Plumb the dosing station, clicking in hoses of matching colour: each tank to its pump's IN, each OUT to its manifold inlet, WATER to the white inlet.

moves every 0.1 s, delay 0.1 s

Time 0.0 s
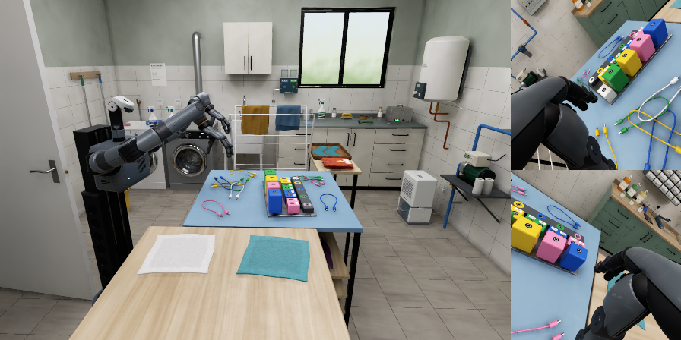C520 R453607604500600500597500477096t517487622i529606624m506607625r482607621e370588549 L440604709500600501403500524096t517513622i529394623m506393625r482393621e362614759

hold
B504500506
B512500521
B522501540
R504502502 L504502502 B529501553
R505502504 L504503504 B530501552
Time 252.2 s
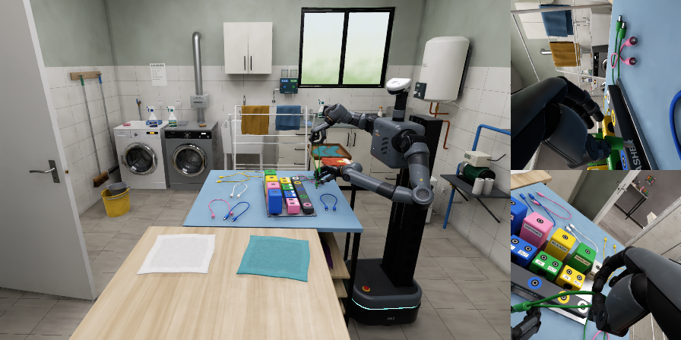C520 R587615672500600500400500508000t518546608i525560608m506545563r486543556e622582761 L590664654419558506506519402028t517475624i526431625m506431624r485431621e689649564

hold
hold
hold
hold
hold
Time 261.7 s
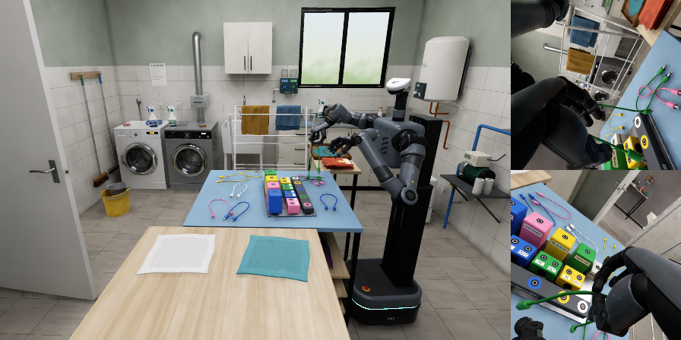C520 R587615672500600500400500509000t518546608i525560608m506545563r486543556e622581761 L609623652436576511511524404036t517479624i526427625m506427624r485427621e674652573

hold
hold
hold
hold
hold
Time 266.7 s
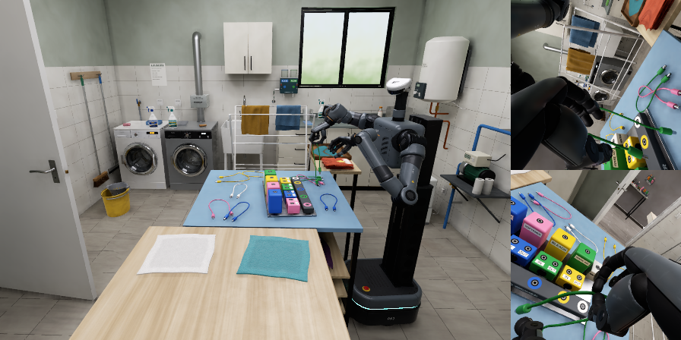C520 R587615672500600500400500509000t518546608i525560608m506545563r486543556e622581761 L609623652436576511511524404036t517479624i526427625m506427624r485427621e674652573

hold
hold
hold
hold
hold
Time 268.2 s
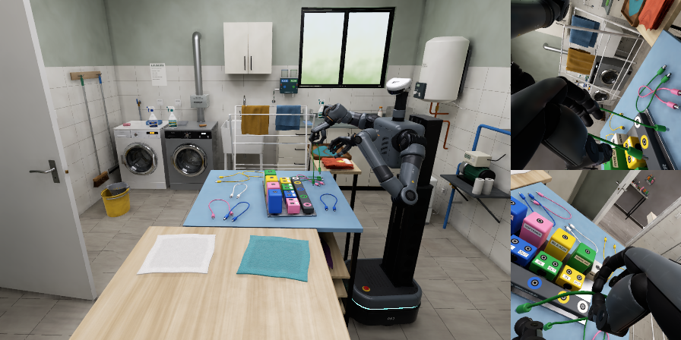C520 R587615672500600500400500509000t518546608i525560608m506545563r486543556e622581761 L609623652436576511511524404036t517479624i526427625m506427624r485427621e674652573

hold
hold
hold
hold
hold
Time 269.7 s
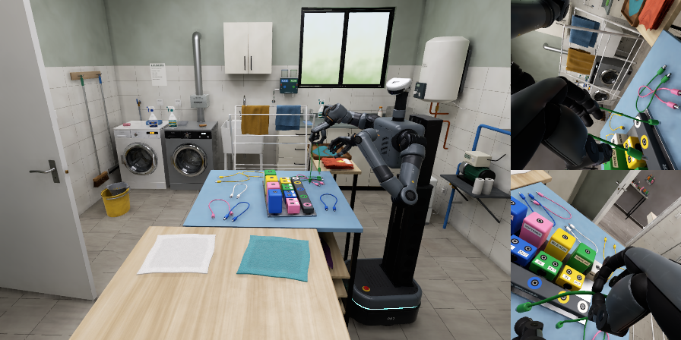C520 R587615672500600500400500509000t518546608i525560608m506545563r486543556e622581761 L609623652436576511511524404036t517479624i526427625m506427624r485427621e674652573

hold
hold
hold
hold
hold
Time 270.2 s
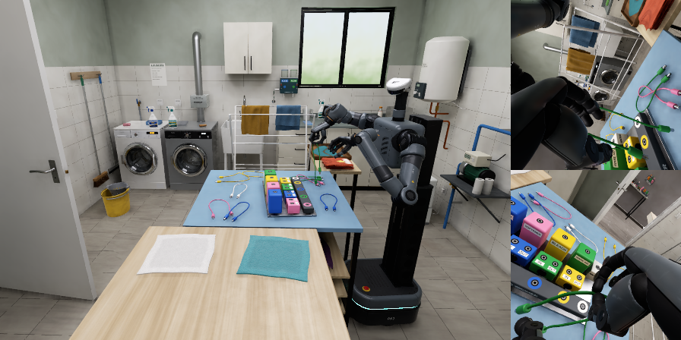C520 R587615672500600500400500509000t518546608i525560608m506545563r486543556e622581761 L609623652436576511511524404036t517479624i526427625m506427624r485427621e674652573

hold
hold
hold
hold
hold
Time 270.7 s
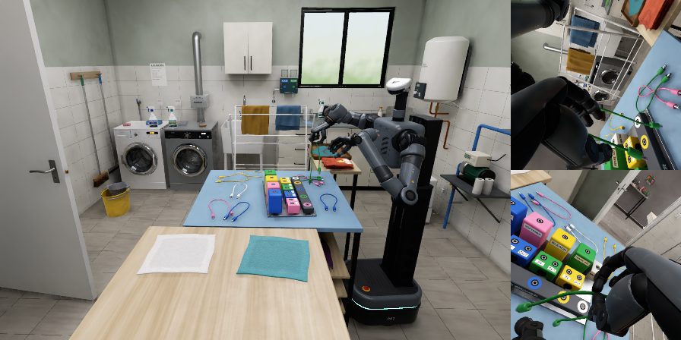C520 R587615672500600500400500509000t518546608i525560608m506545563r486543556e622581761 L609623652436576511511524404036t517479624i526427625m506427624r485427621e674652573

hold
hold
hold
hold
hold
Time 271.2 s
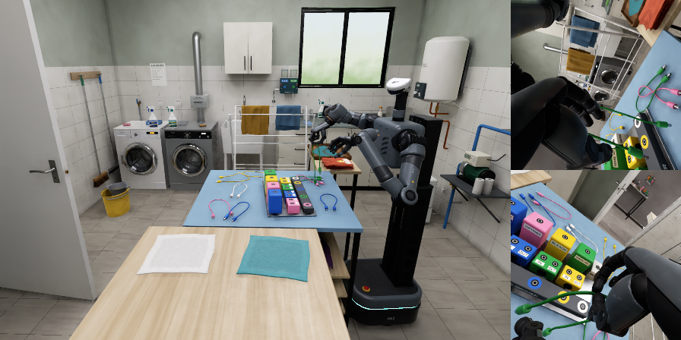C520 R587615672500600500400500509000t518546608i525560608m506545563r486543556e622581761 L609623652436576511511524404036t517479624i526427625m506427624r485427621e674652573

hold
hold
hold
hold
hold
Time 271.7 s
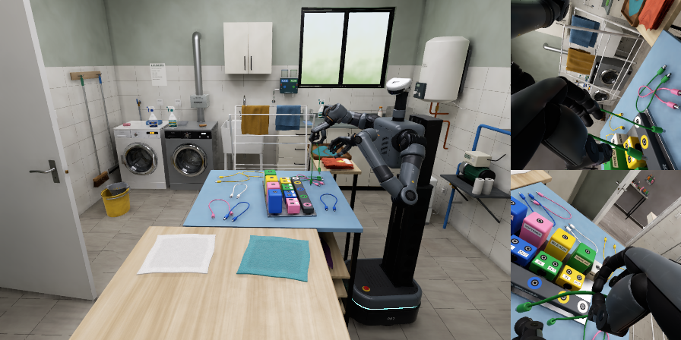C520 R587615672500600500400500509000t518546608i525560608m506545563r486543556e622581761 L609623652436576511511524404036t517479624i526427625m506427624r485427621e674652573

hold
hold
hold
hold
hold
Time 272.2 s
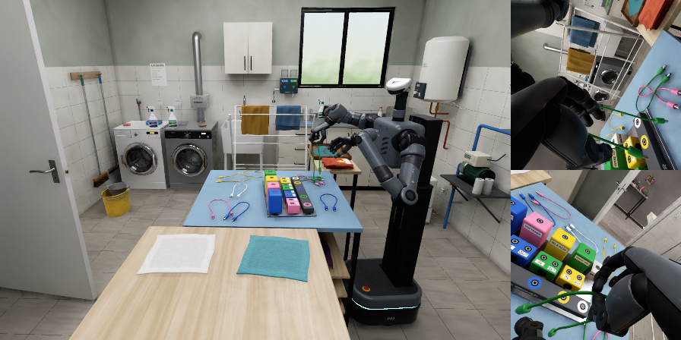C520 R587615672500600500400500509000t518546608i525560608m506545563r486543556e622581761 L609623652436576511511524404036t517479624i526427625m506427624r485427621e674652573

hold
hold
hold
hold
hold
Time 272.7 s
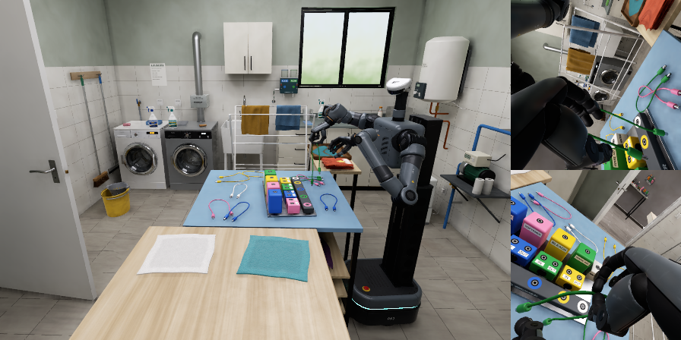C520 R587615672500600500400500509000t518546608i525560608m506545563r486543556e622581761 L609623652436576511511524404036t517479624i526427625m506427624r485427621e674652573

hold
hold
L492513504494500502500
L485527508488500503500
L483532509487500503500
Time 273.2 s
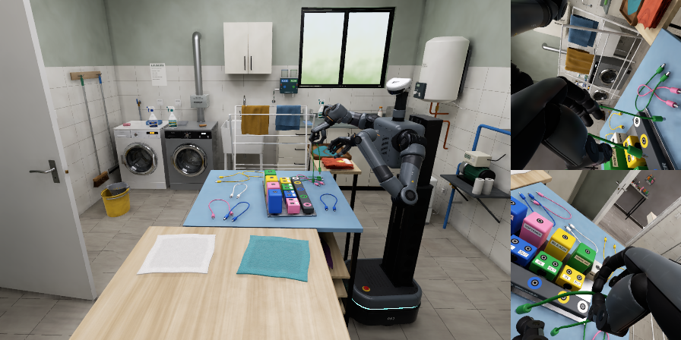C520 R587615672500600500400500508000t518546608i525560608m506545563r486543556e622581761 L608625653435576509511521403036t517479624i526427625m506427624r485427621e673652573

L483531509487500504500
L482525506490501503500
L482519503493501502500
L481513499
L480508497t500496500i500503500m500503500r500503500
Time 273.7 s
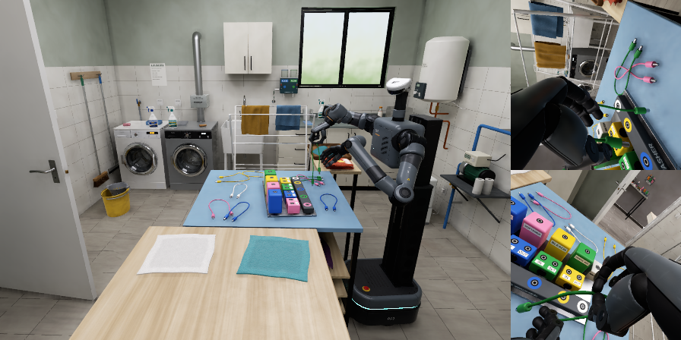C520 R587615672500600500400500509000t518546608i525560608m506545563r486543556e622581761 L598640656431573494510500400036t517479624i526427625m506427624r485427621e669650573

L484504497500500500500i500502500m500501500r500504500
L490500499t501490498i500505499m500502499
L495499500t500499500i500501500m500501500
Lt500493499i500505499m500502500
Lt499503501i500500501m500501501
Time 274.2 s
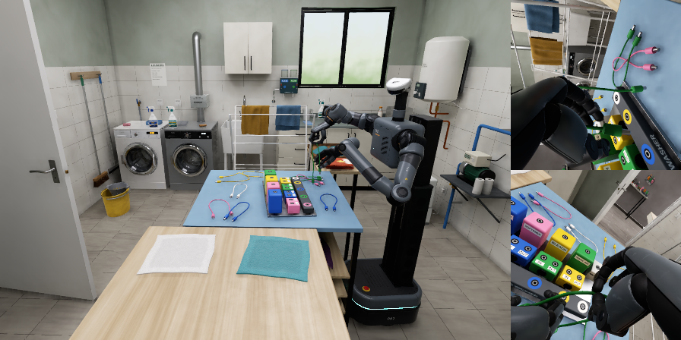C520 R587615672500600500400500508000t518546608i525560608m506545563r486543556e622581761 L590642655431572493510500400026t517472623i526431624m506429624r485431621e667650574

Lm500501500
Li500498500
Lt500502500
hold
hold
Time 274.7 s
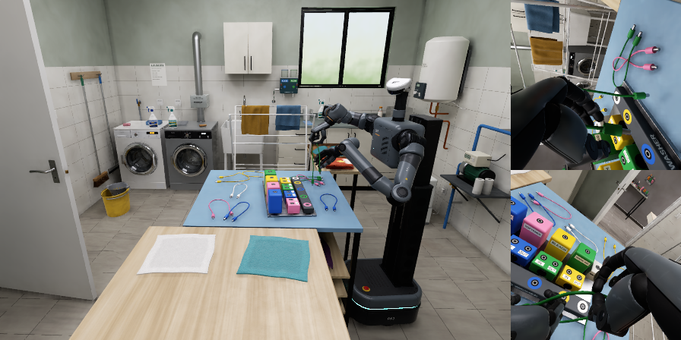C520 R587615672500600500400500509000t518546608i525560608m506545563r486543556e622581761 L590642655431572493510500400028t516475624i526431625m506431624r485431621e667650574

hold
hold
hold
hold
L500500501t501498500r500501500
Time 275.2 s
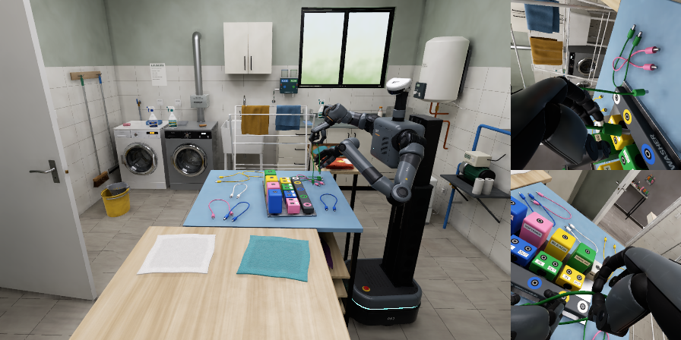C520 R587615672500600500400500509000t518546608i525560608m506545563r486543556e622581761 L590642655431572493510500400028t516475623i526431624m506431624r485431621e667650574

L501499502t501493499i500503500m500501500r500505500
Lt500495500i500504500m500504500
Lt500496500r501506500
L500500500t500498500i500504500m500504500r501506500
Lt500497500i500504500m500504500r501506500
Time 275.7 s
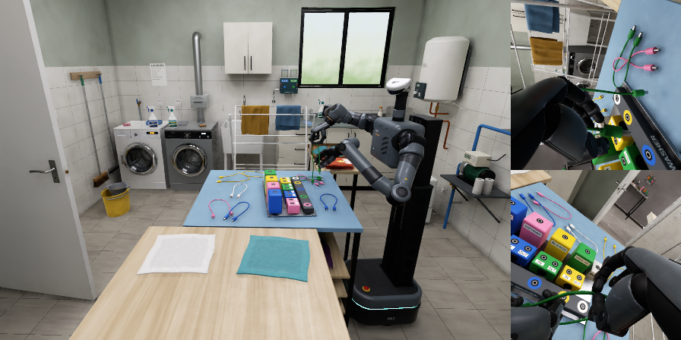C520 R587615672500600500400500509000t518546608i525560608m506545563r486543556e622581761 L590642655431572493510500400020t517470623i525434624m506434624r486436621e666650574

Lt500497500i500504500m500504500r501506500
Lt500497500i500504500m500504500r501506500
Lt500497500i500504500m500505500r501506500
Lt500497500i500504500m500504500r500505499
Lt500497500i500504500m500505500
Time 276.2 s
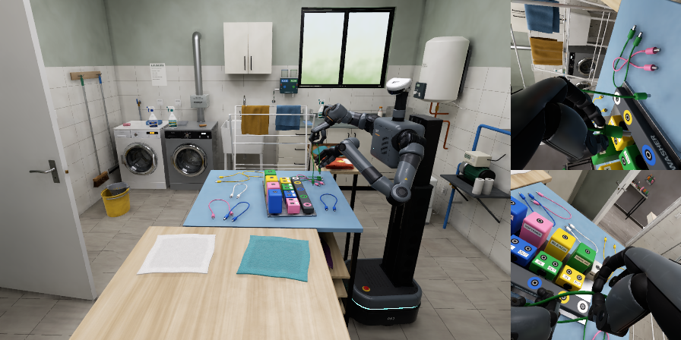C520 R587615672500600500400500509000t518546608i525560608m506545563r486543556e622581761 L590642655431572493510500400010t517466623i525440624m506440624r487445621e666650574

Lt500496500i500505500m500505500r500505500
Lt500501500i500499500m500505500
Li500499500m500505500
Lm500505500
Lm500505500
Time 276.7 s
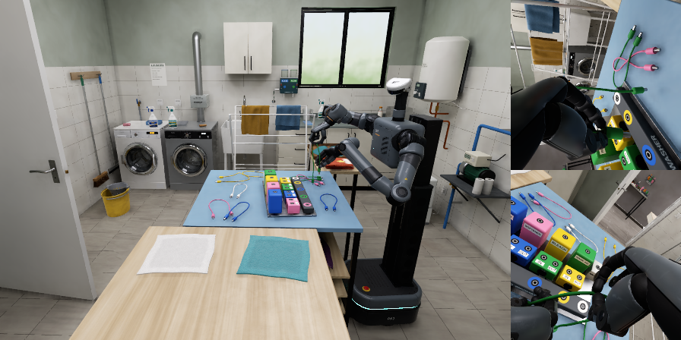C520 R587615672500600500400500508000t518545608i525560608m506545563r486543556e622582761 L590642655431572493510500400004t517465623i524442625m506447625r487451621e666650574

Lt500497499i500502499m500501499r500499500
Lt501492498i500505498m500501498
hold
hold
Lm500501500r500501500
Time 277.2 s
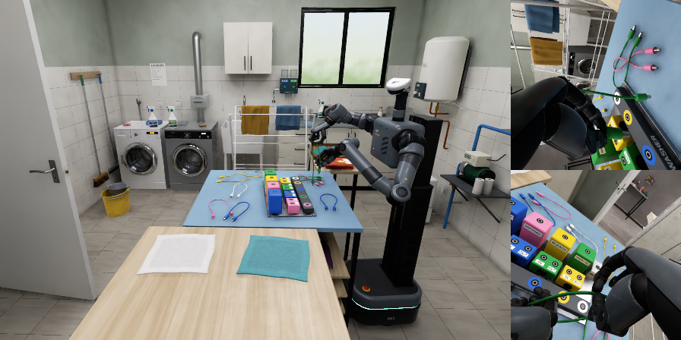C520 R587615672500600500400500508000t518545608i525560608m506545563r486543556e622581761 L590642655431572493510500400000t517462623i524444624m506449624r487451621e666650574

hold
hold
hold
hold
hold
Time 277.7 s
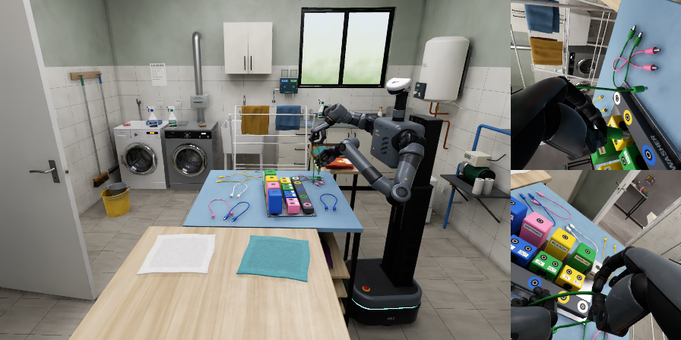C520 R587615672500600500400500508000t518545608i525560608m506545563r486543556e622581761 L590642655431572493510500400000t517462623i524444624m506449624r487451621e666650574

hold
hold
hold
hold
hold
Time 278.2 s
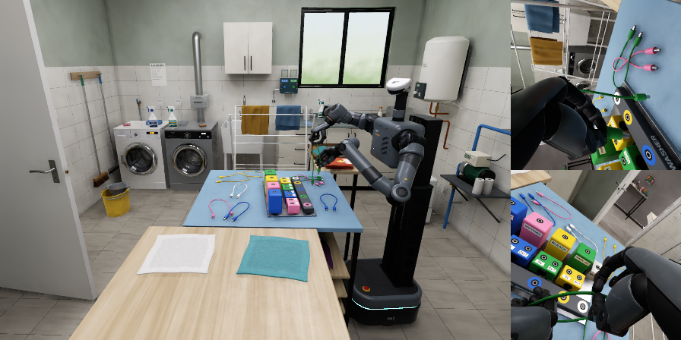C520 R587615672500600500400500508000t518545608i525560608m506545563r486543556e622581761 L590642655431572493510500400000t517462623i524444624m506449624r487451621e666650574

hold
R499501501 L499503503501500500500
R498503504499500502500t502514491i499488494 L497507509503500499500
R495503510499500504500t502513492i499489495 L493511520507499498500
R492501515499500505500 L489512530510499497500
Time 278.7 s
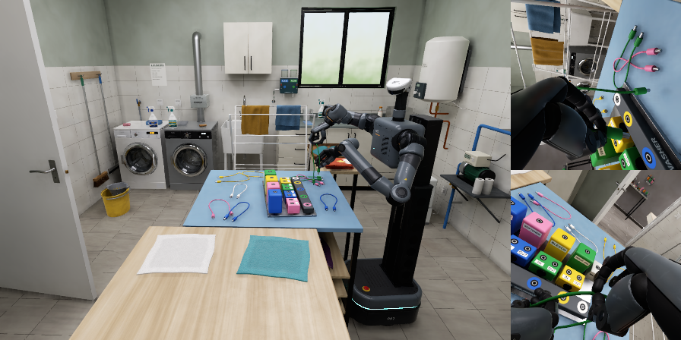C520 R587616673499600500400499508000t518545608i525560608m506545563r486543556e623582762 L590643657432573495510502400000t517462623i524444624m506449624r487452621e666651575

R489497519499500506500 L485510536512500497500
R485493519500500506500 L481507537513500497500
R480489513500500506500e508496510 L476504530511499497500
R474486504499500506500e502495501 L471501520509499497500
R467480494499500506500e494495490 L465498510506500498500
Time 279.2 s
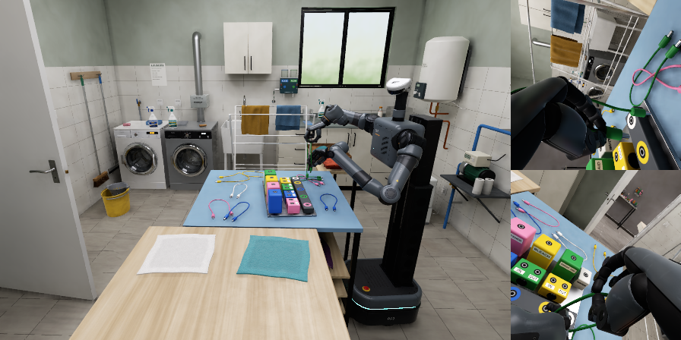C520 R579614681489599499401489508000t518545609i525559609m506545563r486543556e628582769 L581647675436576509512521403000t516462622i524444624m506449624r487451621e661656588

R462475485499500507500i499489494e488495481 L459496503503500499500
R459470478498500508500t503513491e485492473 L455495498i500503500
R458473474499500507500t503509494 L454488495
R458474472499500507500 L455485494501500501500
R458475473499500507500 L454486494
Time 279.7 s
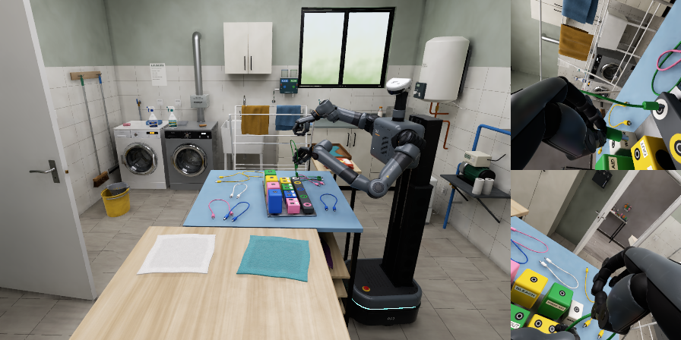C520 R558602673477597497403477509000t516549606i525556608m506545563r486543556e622579758 L559644677438577513512526404000t516461622i524444624m506450624r487452621e648650596

R456481481499500508500t503505495 L454487495
R455488490499500508500e493498478 L454488495
R455493495499500507500e495500481 L455492495m500501500
R457497496499500507500t503504497i500494497m500500499r500500499e495503481 L457495496
R464504496499499507500t502499500i500499500m500501497r500501498 L463501496
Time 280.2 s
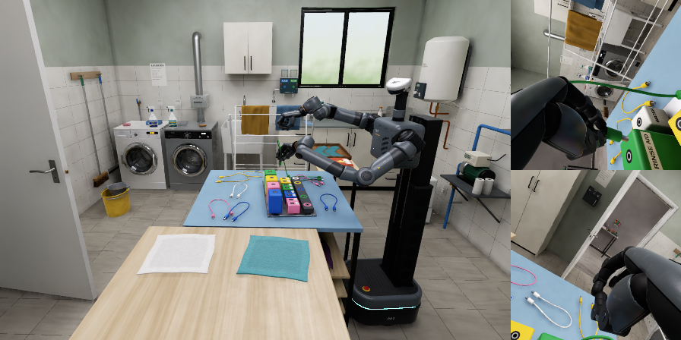C520 R534592664465594496407465510000t516548605i525555607m506545563r486543556e616578743 L534638674437577514512527404000t516461622i524444624m506450624r487452621e634637604

R472509495499499506500t501496501i500503501m500500499r500500499 L471506496
R482511497499500504500m500499502r500499502 L481509497500499501500
R491509498m500499505r500498504 L490508499
R497505499t501501499i500499499m500499505r500498505 Li500503499
Rt501506497i499494497 L500500500
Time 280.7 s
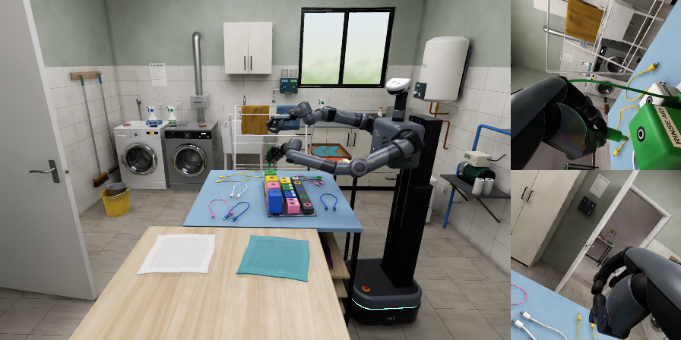C520 R520596662457590495410458510000t517544607i525558608m506544564r486542557e614581737 L520642672437577514512527404000t516461622i524444624m506450624r487452621e628629611

Rt502509495i499491496m500500501r500501500
Rm500501498r500501498
Rt501503498i500498499m500500497 L501500500
Rt500498501i500503501m500500497r500501498 L504503501
Rt500497501m500500499r500500499 L506505502
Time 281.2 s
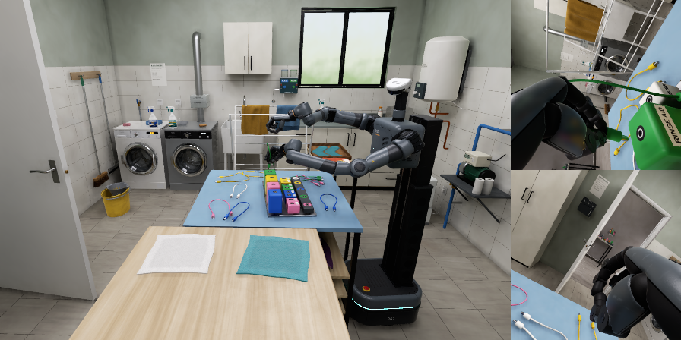C520 R520596662457590495410458510000t517546605i525555607m506545566r487542558e614582737 L520642672437576514512527404000t516461622i524445624m506450624r487452621e628629611

Rm500500501r500499501 L508506502
Rt501501499i500499499m500500503r500499503 L508506501
Rt502506497i500495497 L505505501
Rt502510495i499492496m500500501r500501500 L501505500
Rt500497502i500501502m500500508r500498507 L499504500
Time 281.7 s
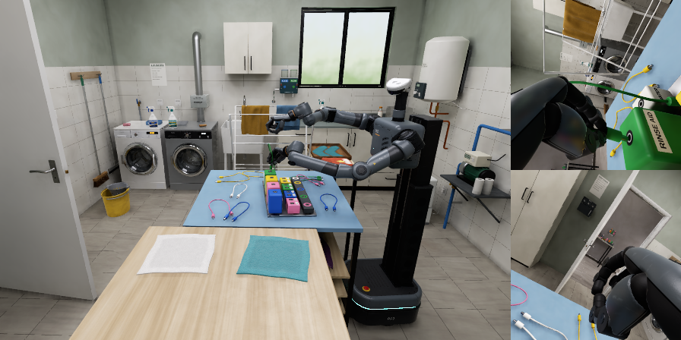C520 R520596662457590495410458510000t517545606i525556607m506544566r487542560e614582737 L523645673437576513512527404000t516461622i524445624m506450624r487452621e631633610

Ri500499502 L499505500
Rt500495502m500500507 L497505499
Rt500498501i500497501r500500502 L495506497
Ri500496500 L495507497500500499500
Ri500499500
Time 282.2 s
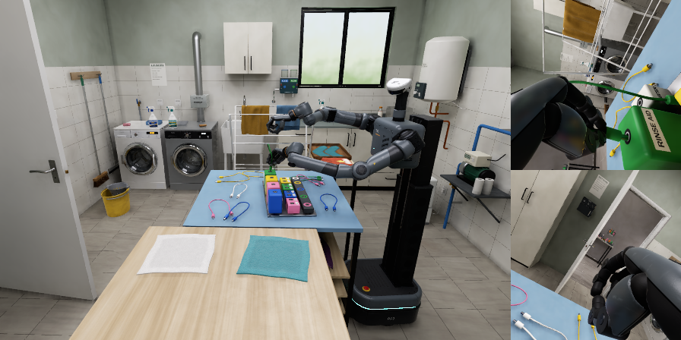C520 R520596662457590495410458510000t517542607i525555609m506544575r487540566e614582737 L522646673436576514512527405000t516461622i524444624m506450624r487452621e630633610

Rt502506497i500496497m500500498r500501499
Rt502510495i499492495m500500497r500500497
Rt502510495i499492495m500500497 L499506498
Rt501504498i500496498m500500497r500500497 L500502499
Rt501500500i500500499m500500497r500500497 L501498500
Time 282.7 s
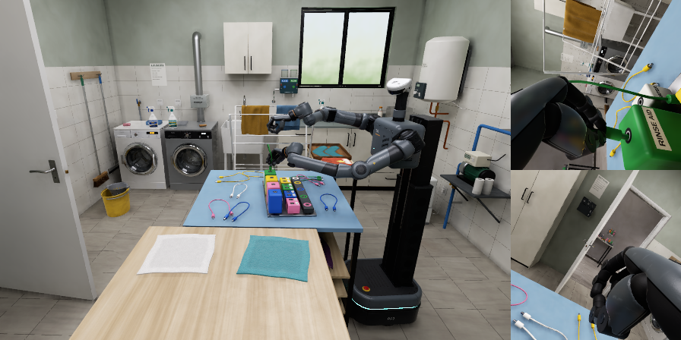C520 R520596662457590495410458510000t516544607i524552608m506544572r487540564e614582737 L522646673437576514511528405000t516461622i524444624m506450624r487452621e630633611

Ri500501500m500500497r500500497 L501497501
Rm500500497r500501498 L502497502
L503497502
Rm500500499 L503499501
Ri500499499 L501501501
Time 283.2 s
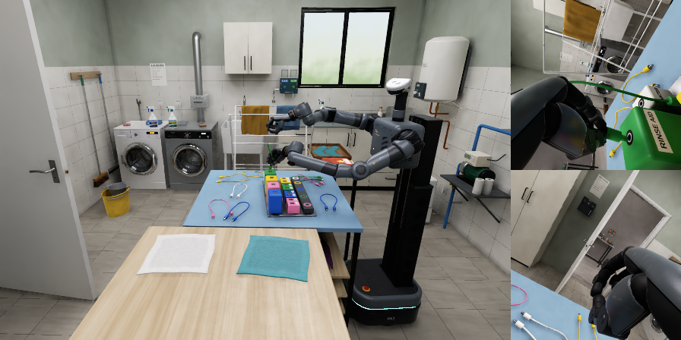C520 R520596662457590495410458510000t517543607i525554608m506544568r487541561e614582737 L523645673437576514512527404000t516461622i524445624m506450624r487452621e630633610

Rm500500501 L500503500
L500504500
L499504500
Rr500500501 L497504499
Ri500498500 L495505497
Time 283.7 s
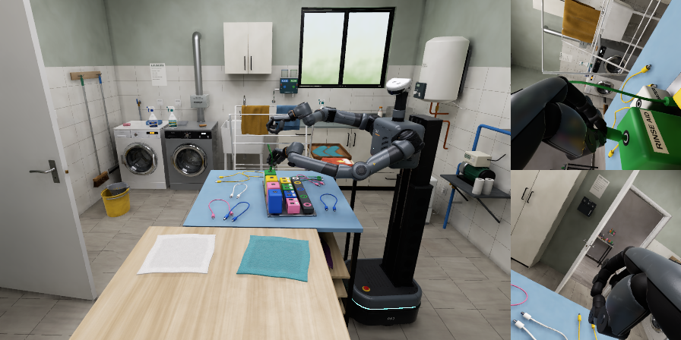C520 R520596662457590495410458510000t517543607i525554608m506544569r487541561e614582737 L523646674437576514512527404000t516461622i524445624m506450624r487452621e630633610

hold
L497504498
hold
hold
Ri500499499
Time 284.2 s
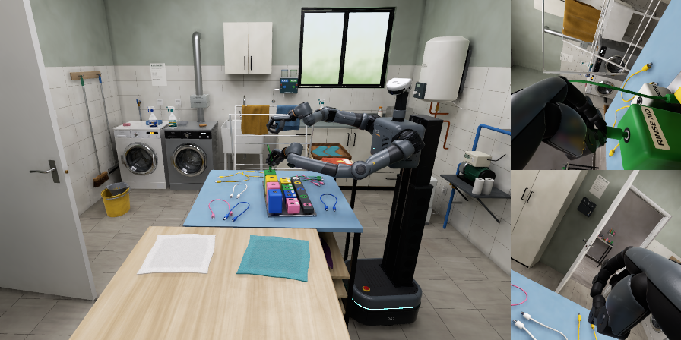C520 R520596662457590495410458510000t517543607i525554609m506544569r487541561e614582737 L521646673437576514512527405000t516461622i524444624m506450624r487452621e630632611

L499505499
L498509499
L498513498499500499500
L498517497
L497519497499500498500
L497521497498500497500
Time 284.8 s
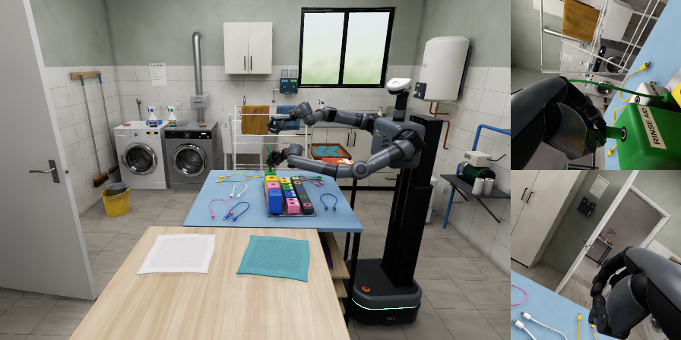C520 R520596662457590495410458510000t517543607i525554608m506544569r487541561e614582737 L521648673437576515511528405000t516461622i524444624m506450624r487452621e630633611

R497502500500500500500 L496524497
L495527497
L495528496497500497500
hold
L495524496498499497500
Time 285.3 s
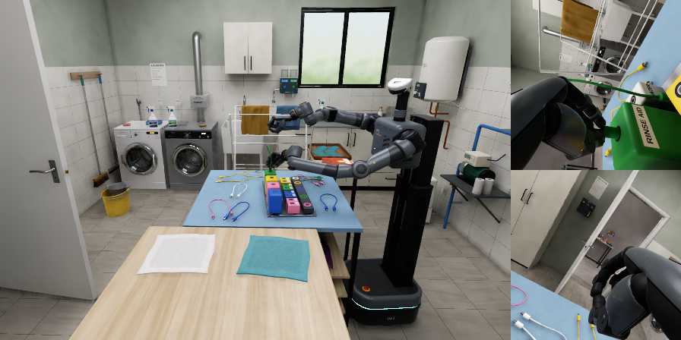C520 R521595662456590495410457510000t517543607i525554608m506544569r487541561e614582737 L522650673437577515511527404000t515460622i525441625m506450624r487452621e630632612

hold
hold
R498504504500500499500t500500499m500500501 L496517497499500499500t502499501i500505499m500499500r500498500
R504504509500499497500t500498500i500501500m500500503r500499502 L497510497500500500500t502508502i500497500m500490501r499490501
R514504518499498495500t500493500i500504500m500500505r500499505 L498503498t502517501i501489499m500485500r498478501
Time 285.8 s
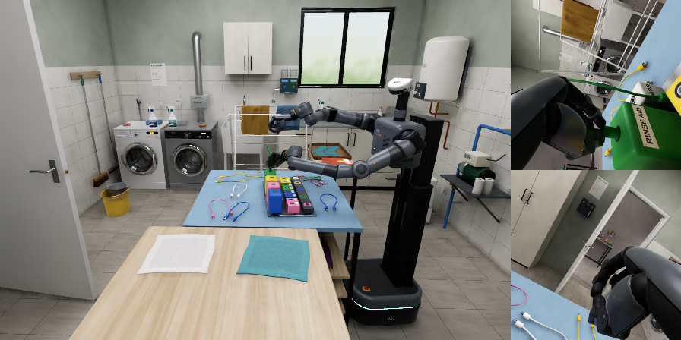C520 R522596663457590495410457510000t517543607i525554608m506544569r487541561e614582738 L522650673437576515511528405000t515460622i525441625m506449625r487451621e630633612

R524503526499497493500i500503501m500500505e511496537 L499497500t501519501i501487499m500480500r498475501
R532502531499496492500t500492501i500505501e515493541 L500494501t500514500i501489499m500482499r499485499
R537500533499496491500t501496500i500502500e517496540 Lt500506500m500491500
R539500533500497491500t501496500i501503500e520499540 L504497500i500499500
R538502532500496491500e523496538 L505498500m500501500
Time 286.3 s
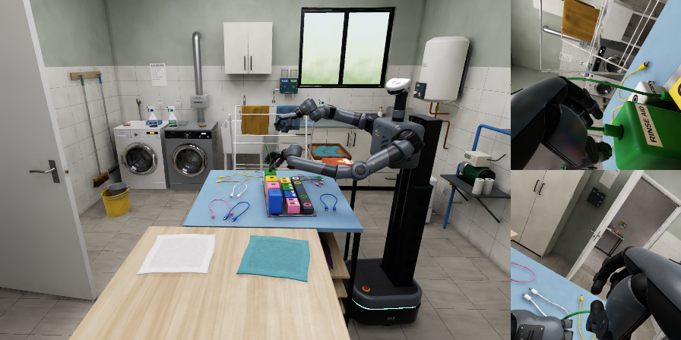C520 R535597676468594491405469505001t517534608i525559609m506544575r487540566e620580757 L521649673438577515512528405036t517479623i526426624m506426624r485427621e630633611

R536503532500496490500t500497500i500504500 L510499501m500501500
R536503533499497490500i500502500 L517498502
R537502533499497491500t500496500i500504500 L523497502
R538502533500496491500t500498500i500502500 L526496502500501500500
R537502533500496490500t500496500i500504500 L521496502
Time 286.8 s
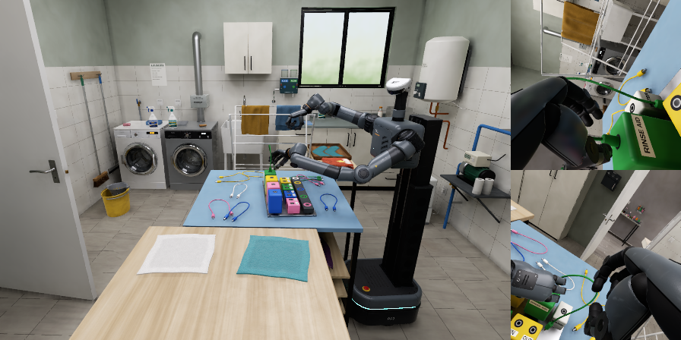C520 R555598694484598488401484500007t517530607i525563609m506544575r487540566e635579777 L528648673437577514512527405036t517479623i526427624m506427624r485427621e634637606

R536502532499496490500 L514498502
R534502531499496491500t500497500i500503500 L516498503
R532502530500497492500 L523496503
R526502523500497493500 L528494504
R518501515500498495500 L530494506500500500500
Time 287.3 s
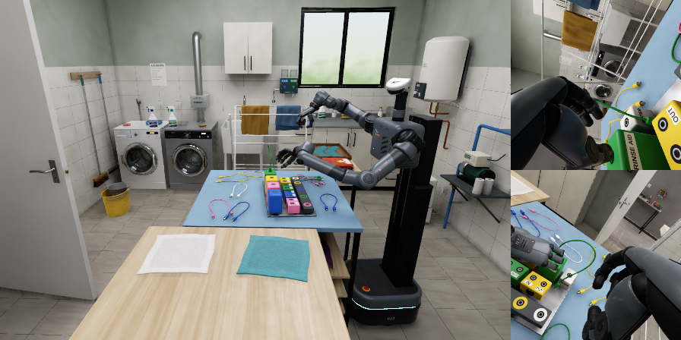C520 R574599712500599486400499493013t517526607i526567609m506544575r487540566e655575790 L539646675437577515511527404036t517479623i526427624m506427624r485427621e639642601

R509500507500499497500 L528496508500499500500
L525498512499498500500
L522499517499497500500
L521499521499497500500
L519499523498497500500
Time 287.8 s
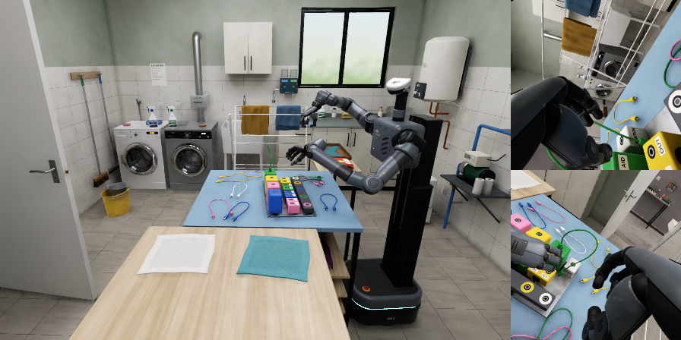C520 R579599716505599486401504491014t517526607i526567609m506544575r487540566e661574792 L554643681436576512514527405036t517479623i526427624m506427624r485427621e644647597

L517499523498496500500
R500500500 L512500519499497500500
L508501513499498500500
hold
hold
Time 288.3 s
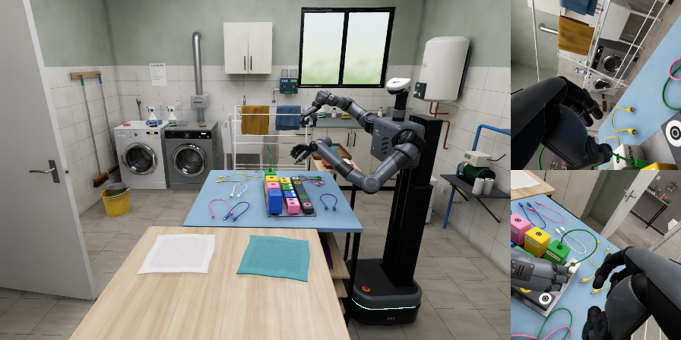C520 R579599716505599486401504491014t517526607i526567609m506544575r487540566e661574792 L561643691435576506520524405036t517479623i526427624m506427624r485427621e644648602

hold
hold
B501500499
B507500489
L500500500 B518500472
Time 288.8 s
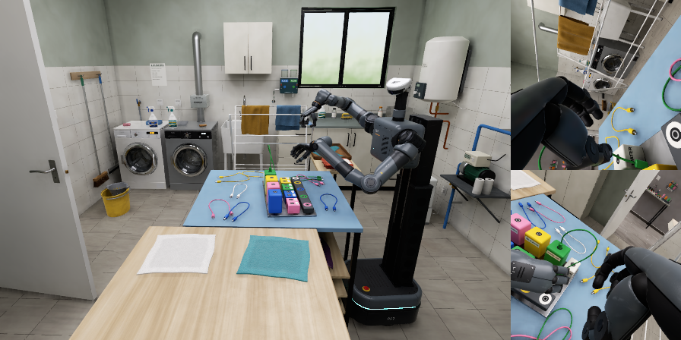C520 R579599716505599486401504491014t517526607i526567609m506544575r487540566e661574792 L562643691435576506520524405036t517479623i526427624m506427624r485427621e643648602

R498501501 L498501502 B527499454
R495503503 B531498448
L497502504 B529499454
R501500502 B520499471
hold
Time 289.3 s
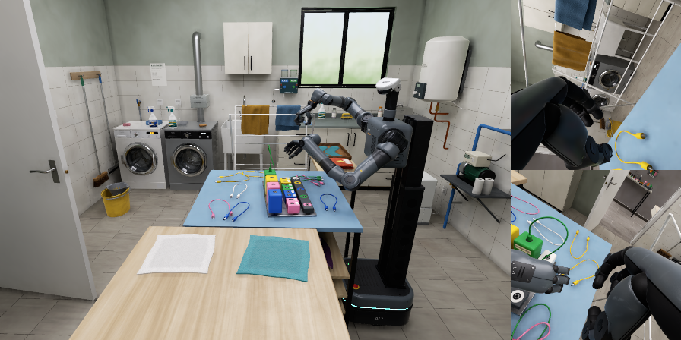C520 R573600736504599485400504506014t517526607i526567609m506544575r487540566e666574798 L552644714437576515506524403036t517479623i526427624m506427624r485427621e620648613

R506496494 L505496494
hold
hold
hold
hold
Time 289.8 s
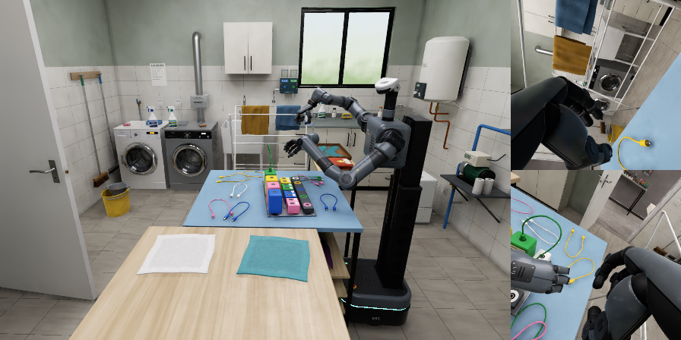C520 R574599737503599486400504507014t517526607i526567609m506544575r487540566e666574799 L552642715437576516504524403036t517479623i526427624m506427624r485427621e617648615

hold
L502499499
hold
hold
L496503498497500500500t500501500i500499500m500499500r500499500
